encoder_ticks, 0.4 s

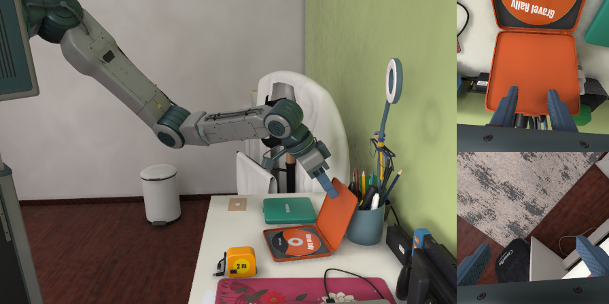R joints 45 0 65 0 -110 0, 725 -240 192, 0 0 -100, 0 100 0, 110. L joints 24 32 76 8 -80 44, 652 595 139, 32 40 -86, -78 62 0, 37. Torso joints 816. Camera 1123 -128 515, -72 63 -31, 67 74 -6
2565,2049,2785,2048,795,2048,110,2323,2408,2918,2139,1139,2545,37,816

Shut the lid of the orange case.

2565,2049,2786,2048,794,2048,110,2400,2416,2818,2138,1150,2526,37,816
